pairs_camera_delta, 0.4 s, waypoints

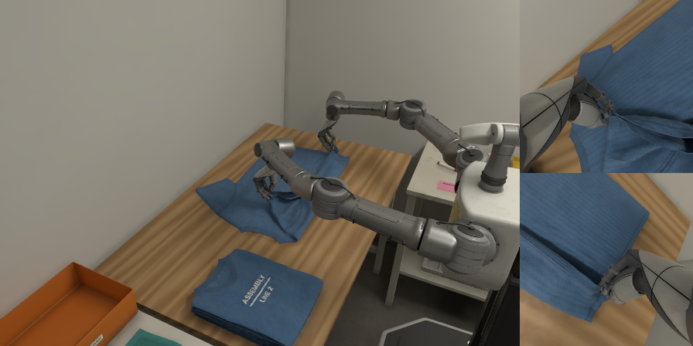R 348 -118 2082, 47 84 25, -76 25 60, 0, tips 19 54 130, 25 63 136, 7 59 134, -11 54 131. L 43 84 1728, 24 87 42, 86 0 -50, 0, tips 21 -62 127, 30 -65 137, 6 -47 130, -11 -51 131. Base. Camera 1073, -1 -84 -54

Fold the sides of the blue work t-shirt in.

R: position x=-12 y=+5 z=+10 rotation rx=+0.1 ry=+0.3 rz=-0.5 thumb thumb_x=+3 thumb_y=+27 thumb_z=-17 index index_x=-4 index_y=-26 index_z=-12 middle middle_x=-1 middle_y=-11 middle_z=-6 ring ring_x=+0 ring_y=+0 ring_z=+0 | L: position x=-17 y=+14 z=+18 rotation rx=+0.1 ry=-0.1 rz=+0.1 thumb thumb_x=+2 thumb_y=-20 thumb_z=-14 index index_x=-10 index_y=+30 index_z=-14 middle middle_x=+0 middle_y=+1 middle_z=-1 ring ring_x=+0 ring_y=+0 ring_z=+0 | base forward=+0 left=+0 turn_left=+0.0
